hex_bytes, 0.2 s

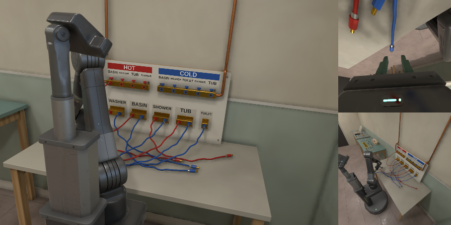R -441 654 1054, -34 87 -35, 72 0 -70, 36. Base. Camera 1531, 2 34 94, 100 -6 0

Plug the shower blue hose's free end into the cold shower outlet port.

7FA8008727E67FC7ECAB6800800800
